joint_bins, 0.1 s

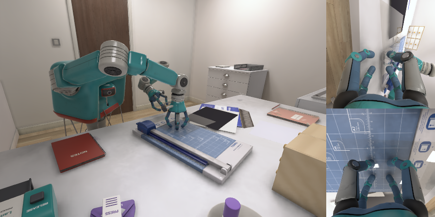R joints 114 42 -110 79 -62 67 127, 558 -155 31, 0 1 -100, -22 98 0, 40, tips 0 -27 123, 27 0 123, 0 27 123, -27 0 123. L joints 89 50 -89 139 -163 72 140, 444 46 49, 72 -45 -53, 69 41 59, 40, tips 0 27 123, 26 0 123, 0 -26 123, -27 0 123. Torso joints 253. Camera 656 -879 376, -21 92 -34, 97 23 1

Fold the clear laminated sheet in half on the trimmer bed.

129 131 127 133 127 126 131 81 128 128 128 128 128 128 128 128 128 128 128 128 128 128 128 128 128 128 128 81 128 128 128 128 128 128 128 128 128 128 128 128 128
